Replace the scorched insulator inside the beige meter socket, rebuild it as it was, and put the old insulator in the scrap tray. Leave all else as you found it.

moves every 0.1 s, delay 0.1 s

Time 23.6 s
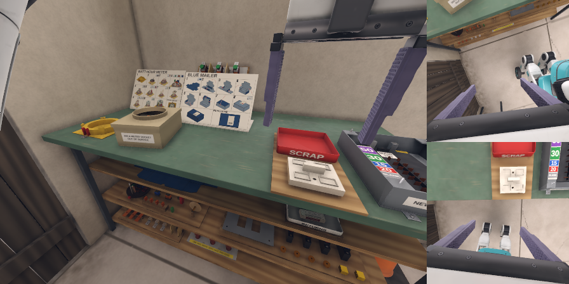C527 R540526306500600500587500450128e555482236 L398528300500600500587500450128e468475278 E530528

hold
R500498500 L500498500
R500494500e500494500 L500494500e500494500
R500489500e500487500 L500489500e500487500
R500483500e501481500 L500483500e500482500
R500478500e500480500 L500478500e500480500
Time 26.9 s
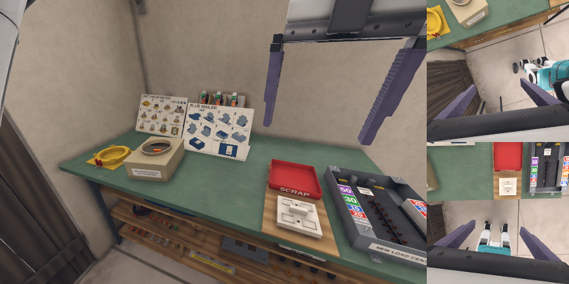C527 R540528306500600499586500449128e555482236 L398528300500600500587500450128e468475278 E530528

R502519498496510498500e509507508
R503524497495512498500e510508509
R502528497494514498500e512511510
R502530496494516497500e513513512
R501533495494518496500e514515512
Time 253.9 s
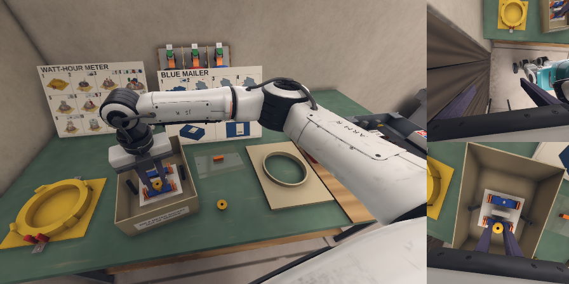C544 R458606309500600500597500524029e533540315 L375521198500600500594500535128e437468237 E480544

R501500501500555500500
R501500501500555500500
R501500501500555500500
R501500501500554500500
R501500501500554500500
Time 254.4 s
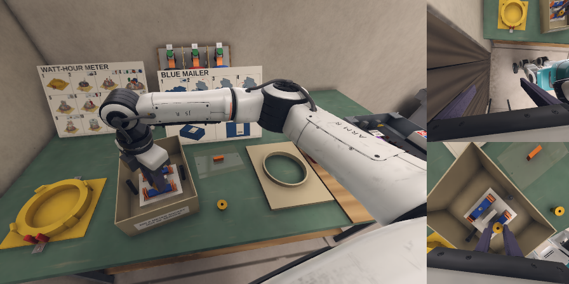C544 R458606309500600500570500429029e533541315 L375521198500600500594500535128e437468237 E480544

R501500501500555500500
R501500501500555500500
R502500501500554500500
R502500501500553500500
R502500501500548500500
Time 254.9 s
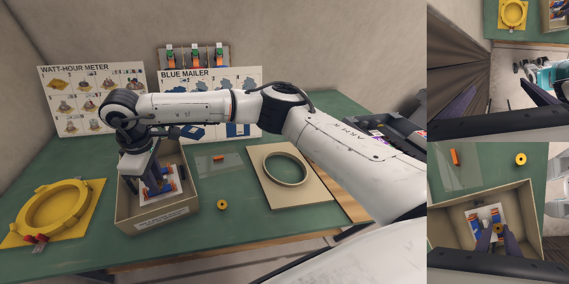C544 R458606309500600500476500403029e533542314 L375521198500600500594500535128e437468237 E480544

R501500500499542500500
R501500500499539500500
R501500500500538500500
R501500500500538500500
R501500500500538500500e502505500
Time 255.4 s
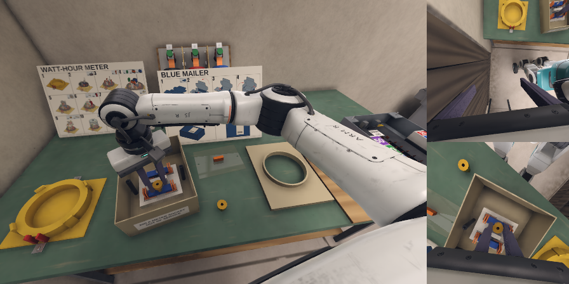C544 R458606309500600500414500449029e532543314 L375521198500600500594500535128e437468237 E480544

R501500500500538500500
R501500500500538500500
R501500500500538500500
R501499500500538500500
R501499500500538500500
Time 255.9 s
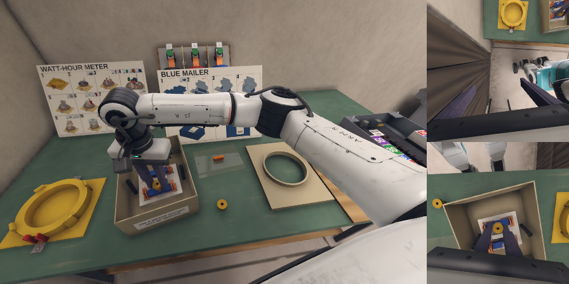C544 R458605309500600500402500518029e532544314 L375520198500600500594500535128e437468237 E480544

R501499500500539500500
R500499500500539500500
R500500500500538500500
R500500499500538500500
R500500500500536500500
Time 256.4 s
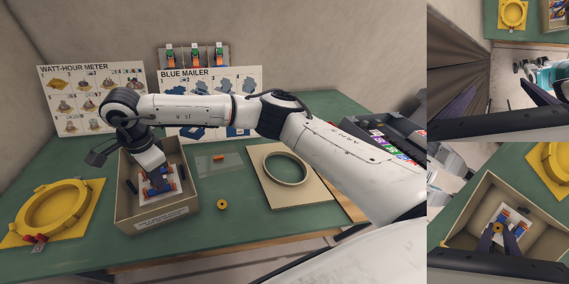C544 R458605309500600500438500578027e532546314 L375520198500600500594500535128e437468237 E480544

R500500500500523500500
R500500500500488500500
R500500500500482500500
hold
hold
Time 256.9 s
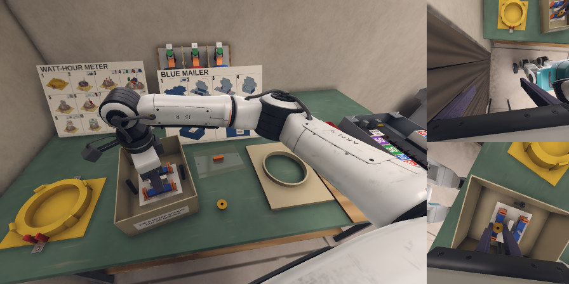C544 R458605309500600500446500584027e532546314 L375520198500600500594500535128e437468237 E480544

hold
R500500500500498500517
hold
hold
hold
R501494500500496500500
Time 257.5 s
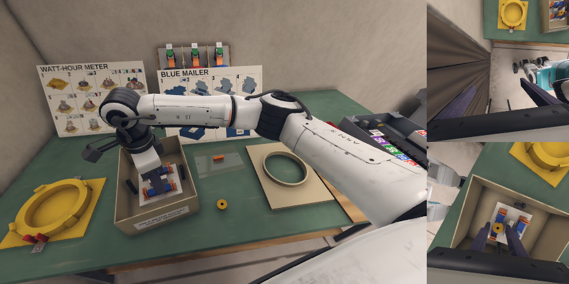C544 R458605309500600500445500583044e532546314 L375520198500600500594500535128e437468237 E480544

R501484500500490500500
R508475498500477500500
R520471495500460500500
R531473493500448500500e528477509 Le500500500
R538480492500445500500e535480509
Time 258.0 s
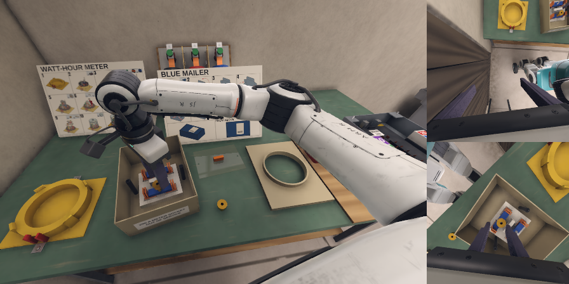C544 R464594308500600500413500550044e540538317 L375520198500600500594500535128e437468237 E480544

R541487491500444499500
R542492491500444499500e537492504
R543497491499444499500e540489502
R544503490499444499500e541497500
R543509490499444499500e540506498
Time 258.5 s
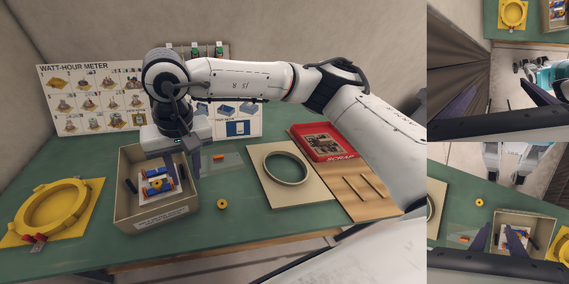C544 R487588303500600501415500448044e562532319 L375519198500600500594500535128e437467237 E480544

R540517491499444499500
R533525493500444499500
R525532495500445499500
R517533496500454499500
R508528498499469500500
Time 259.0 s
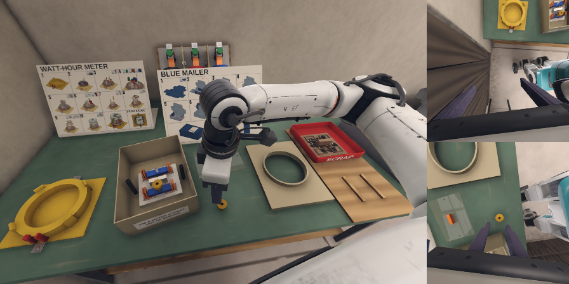C544 R505601299500600501502501400044e578542316 L375520198500600500594500535128e437468237 E480544

R502518500500483500500
R500508500
hold
hold
hold
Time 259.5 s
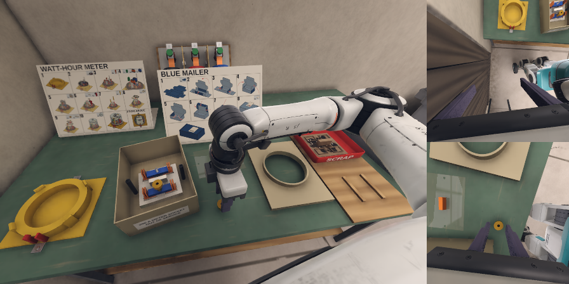C544 R506608298500600501524501403044e579544315 L375520198500600500594500535128e437468237 E480544

R499506500499500499500
R499513499
R500514499
R500510499
R500507500
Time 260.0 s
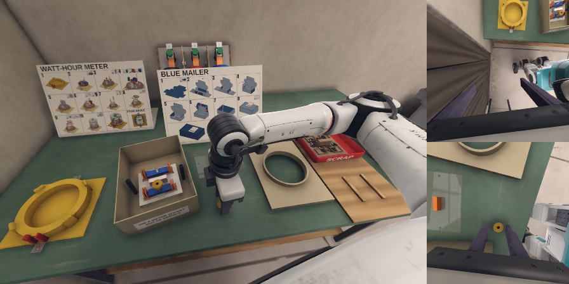C544 R506613298501600500524500403044e579547315 L375520198500600500594500535128e437468237 E480544

R500505500
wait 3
R500500500500500500460
R500500500500500500460
R500500500500500500460
hold
hold
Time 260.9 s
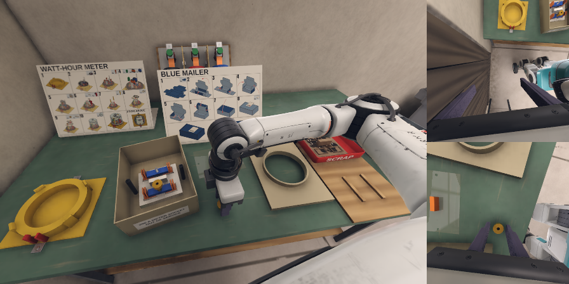C544 R506614298501600500524500403038e579548315 L375520198500600500594500535128e437468237 E480544

R500500500500500500471
hold
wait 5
R500495500
R500488500
R498475501500490500500
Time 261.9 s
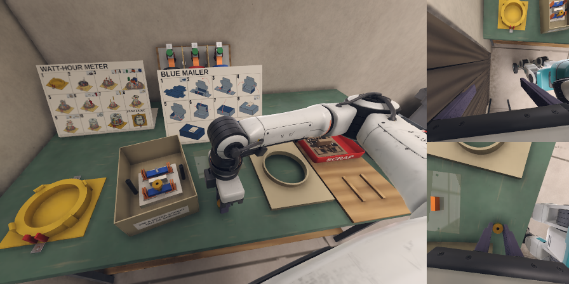C544 R506612298501600500524499403029e579546315 L375520198500600500594500535128e437468237 E480544

R495462502500473500500
R489454506500460500500e487474505
R481454510500455500500e480473506 Le500499500
R471459515500454500500
R463467519500453500500
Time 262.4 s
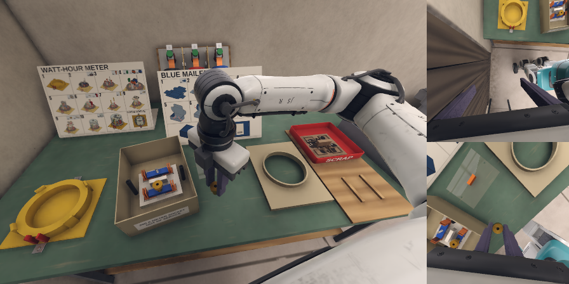C544 R498590302500600500581500442029e570534318 L375520198500600500594500534128e437468237 E480544

R457476522500453500500e460477502
R454487524500453500500e459481500
R452494525500453501500e457492498
R451502525501453501500
R452511525501453501500
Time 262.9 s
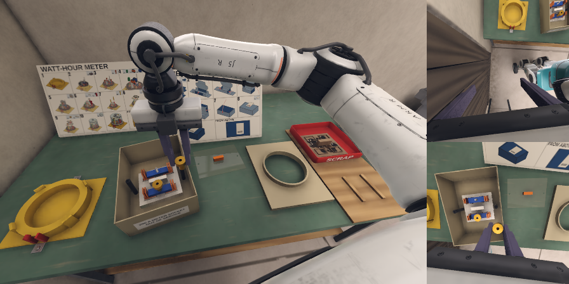C544 R472582315501600499596499527029e546528318 L375520198500600500594500535128e437468237 E480544

R453517525501452502500
R458523523501454502500
R465530519501457501500
R476530513501466501500
R489524507501481501500
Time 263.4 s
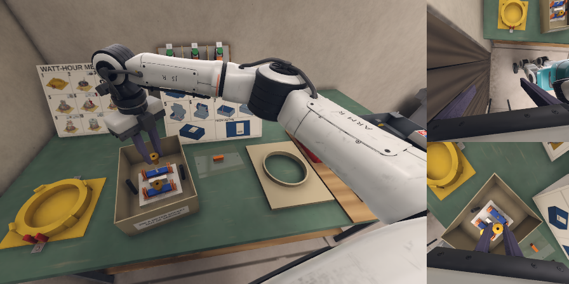C544 R452595325501600499548501588029e525533311 L375520198500600500594500535128e437468237 E480544

R498515502501492501500
hold
R501502500
hold
hold
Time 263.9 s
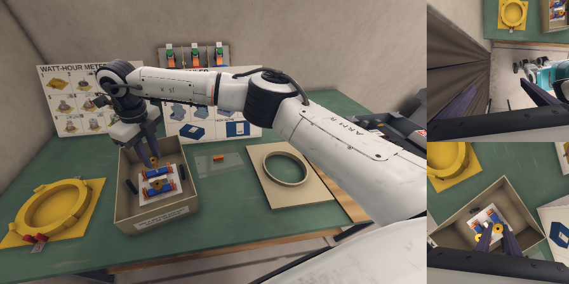C544 R451599326500600500541500591029e525535312 L375520198500600500594500535128e437468237 E480544

R500503500
R500506500
R500508500
R500509500
R500511500
